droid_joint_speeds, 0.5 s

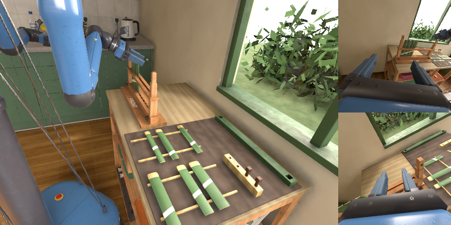R joints -31 -5 128 -61 -100 -114, 453 -215 314, 55 -67 -49, -81 -56 -14, 40. L joints 50 25 71 83 -107 94, 527 418 294, 54 -83 -14, -84 -55 0, 94. Torso joints 779. Base. Camera -319 -737 589, 78 35 -52, 45 -89 7

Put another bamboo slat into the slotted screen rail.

[0.57, -0.15, 0.35, 0.12, -0.14, -0.11, 0.58, 0.00, 0.00, 0.00, 0.00, 0.00, 0.00, 0.00, 0.000, 0.000, 0.000, 0.000]
